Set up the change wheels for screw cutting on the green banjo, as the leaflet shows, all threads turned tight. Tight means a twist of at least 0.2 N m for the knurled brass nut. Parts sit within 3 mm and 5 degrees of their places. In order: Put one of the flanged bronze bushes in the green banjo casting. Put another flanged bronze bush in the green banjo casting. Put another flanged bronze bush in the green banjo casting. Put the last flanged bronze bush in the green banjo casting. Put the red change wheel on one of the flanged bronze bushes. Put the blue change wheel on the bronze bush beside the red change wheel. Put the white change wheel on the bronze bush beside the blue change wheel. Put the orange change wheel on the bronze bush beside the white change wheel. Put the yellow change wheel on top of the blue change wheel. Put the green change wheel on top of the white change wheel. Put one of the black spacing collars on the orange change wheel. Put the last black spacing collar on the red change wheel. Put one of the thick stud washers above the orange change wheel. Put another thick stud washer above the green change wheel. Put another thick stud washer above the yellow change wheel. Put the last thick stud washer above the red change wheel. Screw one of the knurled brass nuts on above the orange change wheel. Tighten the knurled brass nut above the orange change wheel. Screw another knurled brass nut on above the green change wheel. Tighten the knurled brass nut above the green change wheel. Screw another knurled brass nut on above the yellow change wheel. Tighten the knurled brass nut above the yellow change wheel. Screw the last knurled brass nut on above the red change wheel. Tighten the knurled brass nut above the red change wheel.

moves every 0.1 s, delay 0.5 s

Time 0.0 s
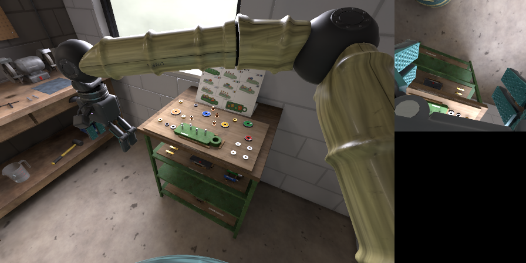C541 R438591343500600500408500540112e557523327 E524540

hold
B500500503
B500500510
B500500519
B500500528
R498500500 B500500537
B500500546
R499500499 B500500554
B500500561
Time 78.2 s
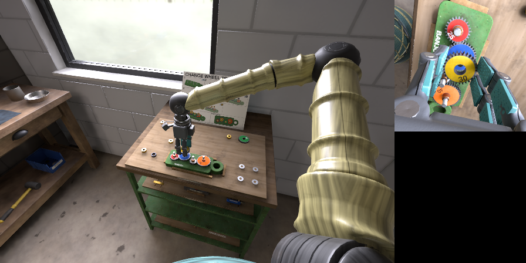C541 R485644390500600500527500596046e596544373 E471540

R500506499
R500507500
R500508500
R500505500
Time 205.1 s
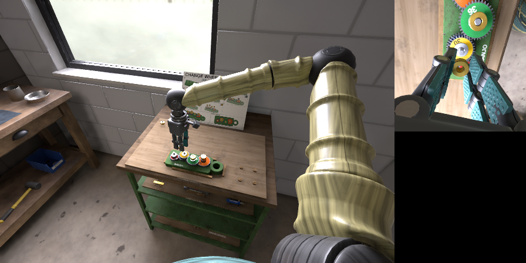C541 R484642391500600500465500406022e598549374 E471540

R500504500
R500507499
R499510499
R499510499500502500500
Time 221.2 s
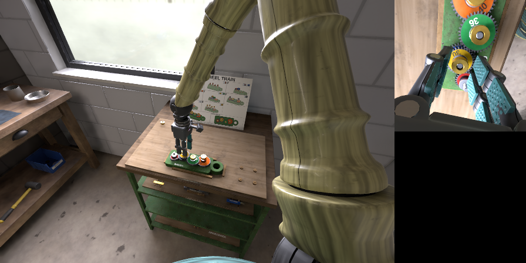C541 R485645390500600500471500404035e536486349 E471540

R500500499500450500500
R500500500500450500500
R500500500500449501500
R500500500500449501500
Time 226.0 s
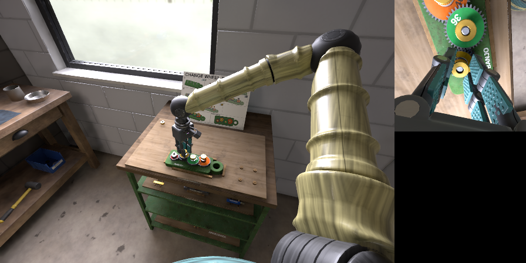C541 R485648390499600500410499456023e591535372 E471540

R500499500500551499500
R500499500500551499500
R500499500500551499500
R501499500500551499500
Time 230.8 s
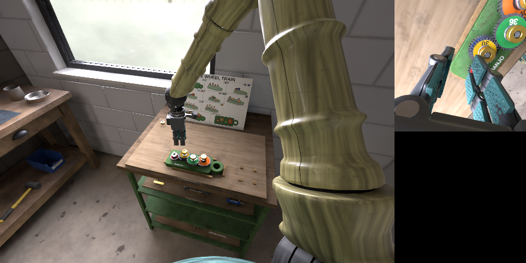C541 R477641406500600500514500401029e538494356 E471540

R477500540501451501500
R478500539500453501500
R479501538500454501500
R479502537501455501500
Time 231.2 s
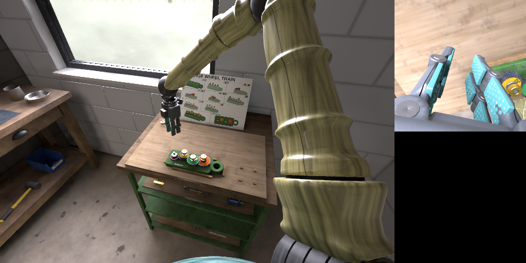C541 R467641427501600499585499447029e544512369 E471540

R479501536501456501500
R480506533501457501500
R480514532501456501500e473536508
R483522526501459501500
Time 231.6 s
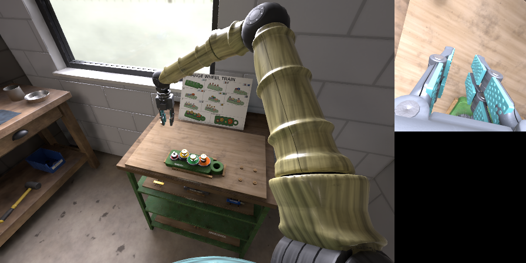C541 R458641445501600499599500517029e542530378 E471540

R488529516501467500500
R494526507501478500500
R497513501501490501500
R498502499501497501500
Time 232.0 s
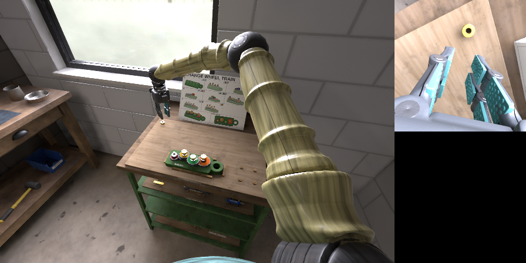C541 R449644460500600499566500575029e532546383 E471540

R498499498
hold
hold
R499508499500500500509
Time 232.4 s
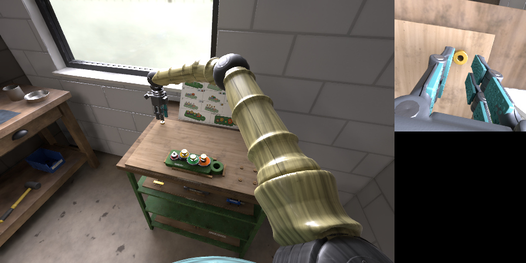C541 R447653465501600499537500593029e527557385 E471540

R499516499
R499518499
R499515499
R500508499
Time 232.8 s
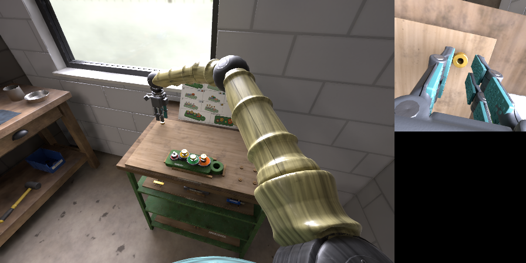C541 R447653465500600500536500593029e527556385 E471540

R500502499
hold
hold
R499499500500500500462
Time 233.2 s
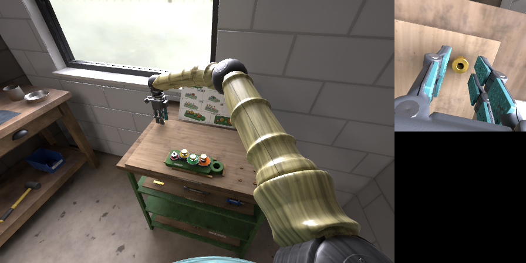C541 R446660465500600500536500593038e526561385 E471540

hold
hold
R500500499
R500498499
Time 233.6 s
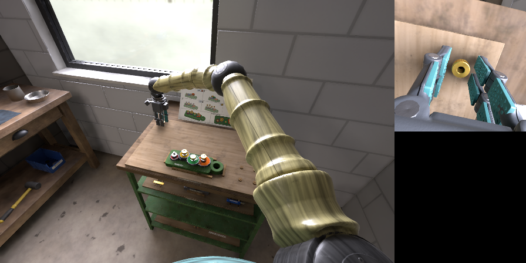C541 R446661465500600500536500593038e526561385 E471540

R500490500
R500480500500498500500
R501468497500486500500
R502461493500473500500
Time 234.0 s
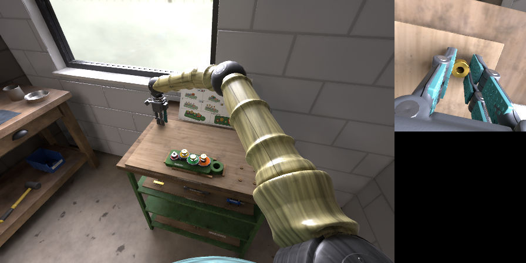C541 R446661465500600500536500593023e526561385 E471540

R505463485500463500500
R509471475500457500500e530475497
R512482466500454500500
R514491460499453500500
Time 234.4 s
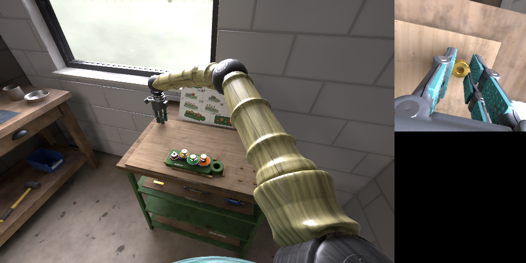C541 R446653464500600500527500596023e528556385 E471540

R514497458499452499500
R515499458499453499500
R514500457499452500500
R515500457499452500500
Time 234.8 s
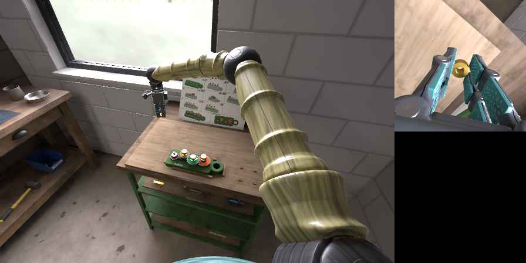C541 R449641456499600501474499597023e541546384 E471540

R515500457499453500500
R514500457499452499500
R514501458499452499500
R515501457499452499500
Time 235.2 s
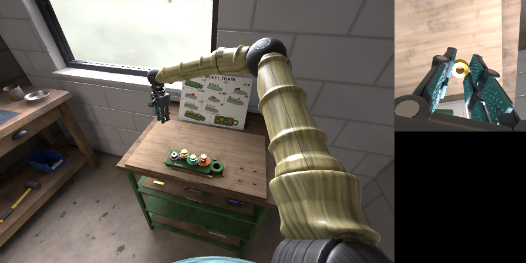C541 R456640438500600501416499555023e558543382 E471540

R515500457499453500500
R515500457499452500500
R515501458499453499500
R513502461499456499500
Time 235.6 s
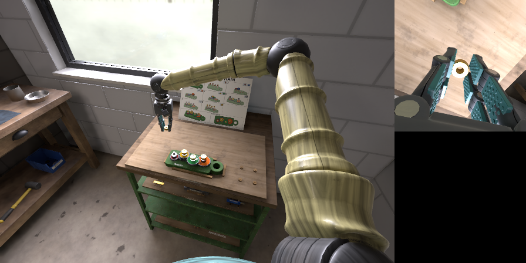C541 R463640417499600501403500475023e571544381 E471540

R510506469499465499500
R507510478499475500500
R503508489499487500500
R501503497
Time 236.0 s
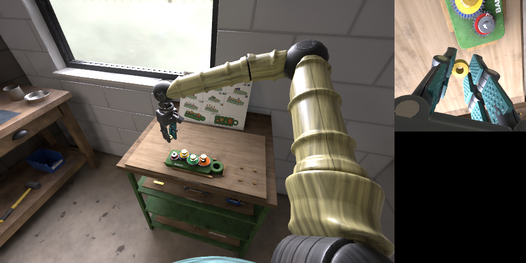C541 R469640401499600500437500422023e582545378 E471540

hold
hold
R500504500
R501508500
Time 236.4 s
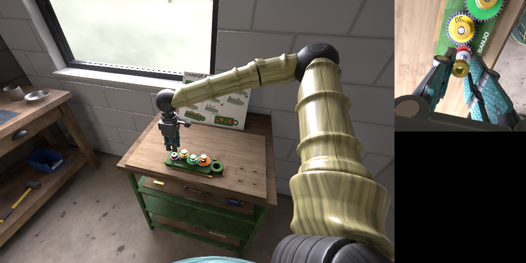C541 R473643389500600500480500402023e586547378 E471540

R501510500
R501510500501502500500
R500507499501513500500
R500503499500527500500
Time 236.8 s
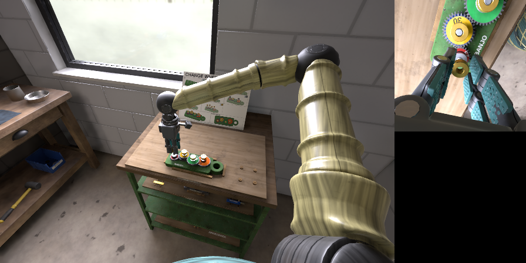C541 R473643389500600499481499402023e586547378 E471540

R500502500500539500500
R500502500500547500500
R500501500500551500500
R501501500500552499500
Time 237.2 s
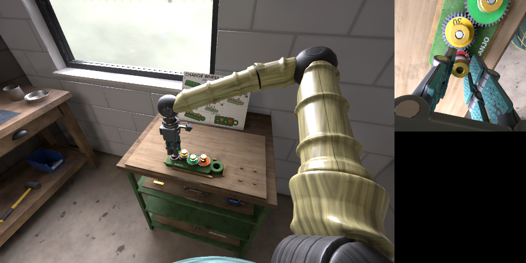C541 R474647389500600500477500403023e586548378 E471540

R500501500500551499500e499497500
R500501500500551500500
R500501500500552500500
R501501500500552500500
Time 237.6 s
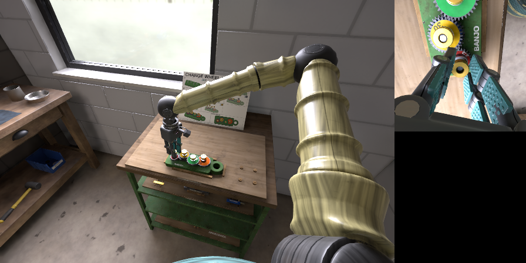C541 R473647389499600500419500441023e585546378 E471540

R501501500500551500500
R501501500500551500500
R501501500500551500500
R501501500500551500500
